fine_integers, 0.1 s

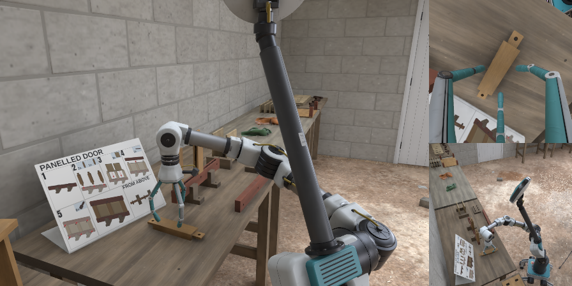R 648 167 879, 0 0 -100, -53 85 0, 83, tips 0 -48 200, 41 24 200, -42 24 200. Base. Camera -296 533 1439, 84 -47 -28, -49 -87 0
64830,16696,87864,-8722,30144,-15,8317,0,-4809,19966,4136,2354,19954,-4172,2428,19999,0,0,0

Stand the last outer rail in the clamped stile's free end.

64798,16727,86924,-8722,30139,-15,8333,0,-4830,19967,4164,2362,19957,-4202,2436,20001,1,0,0
